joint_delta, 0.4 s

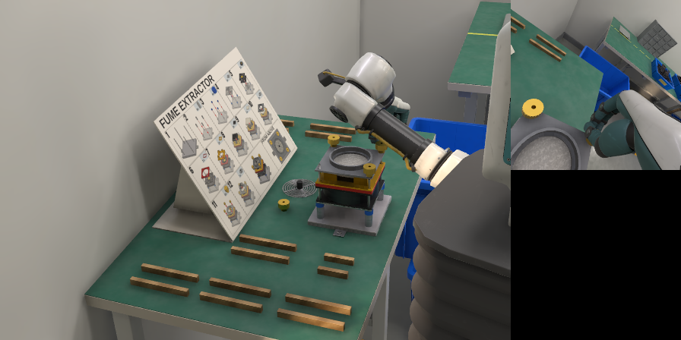R joints 14 -3 101 -42 -103 68, 426 -316 153, 1 0 -100, 15 -99 0, 0, tips 28 49 118, 22 54 123, 7 59 124, -10 43 56, -22 42 51. Torso joints 438. Base. Camera -215 909 893, 54 -67 -50, -80 -60 -6

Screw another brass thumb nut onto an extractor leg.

R524488464469451582500t491510496i499489497m498484493r500500500l501499500 B500500500
